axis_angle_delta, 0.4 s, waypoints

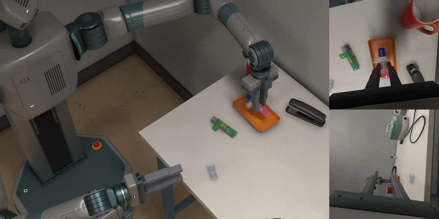R 675 157 191, 27 96 -1, -2 -1 -100, 44. L 577 602 63, 10 -1 -100, 4 100 -1, 25. Camera 1368 -323 1628, -51 33 -80, 61 79 -6

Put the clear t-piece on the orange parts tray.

right position: 0.0 0.0 0.0
left position: -0.3 0.4 -2.2; rotation: 0.79 0.10 -0.61 0.8; gripper: 1.5
